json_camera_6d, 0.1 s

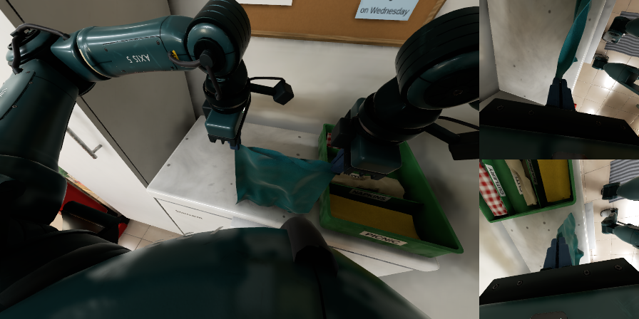R 197 11 330, 8 46 89, -28 86 -42, 2. L -9 -37 372, 6 48 87, -27 85 -45, 2. Base. Camera 509, 0 -66 -75
{"right": {"position": [0.197, 0.011, 0.330], "rotation": [0.957, 0.216, -0.193, -0.280, 0.863, -0.420], "gripper": 0.002}, "left": {"position": [-0.009, -0.037, 0.372], "rotation": [0.961, 0.205, -0.183, -0.267, 0.852, -0.450], "gripper": 0.002}, "base": [0.000, 0.000, 0.000]}

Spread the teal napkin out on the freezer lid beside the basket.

{"right": {"position": [0.201, 0.011, 0.352], "rotation": [0.957, 0.220, -0.188, -0.282, 0.858, -0.429], "gripper": 0.005}, "left": {"position": [-0.005, -0.036, 0.394], "rotation": [0.961, 0.205, -0.185, -0.269, 0.848, -0.456], "gripper": 0.005}, "base": [0.000, 0.000, 0.000]}
